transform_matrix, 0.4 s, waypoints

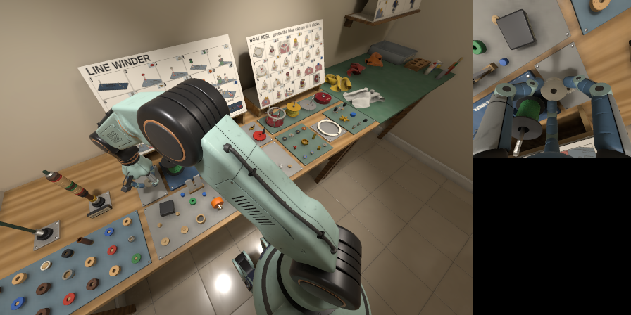R 492 296 81, -1 1 -100, 87 50 0, 39, tips 0 -24 146, 25 15 146, -25 14 146. Base. Camera 37 171 669, 50 -32 -80, -53 -85 0
matrix: -0.500 0.866 -0.007 0.492 0.866 0.500 0.008 0.296 0.010 -0.002 -1.000 0.081; gripper: 0.039; thumb: 0.000 -0.024 0.146; index: 0.025 0.015 0.146; middle: -0.025 0.014 0.146
base: 0.000 0.000 0.000

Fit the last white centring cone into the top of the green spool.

matrix: -0.499 0.866 -0.009 0.547 0.866 0.499 0.006 0.190 0.009 -0.004 -1.000 0.165; gripper: 0.024; thumb: 0.000 -0.017 0.144; index: 0.015 0.009 0.142; middle: -0.015 0.008 0.142
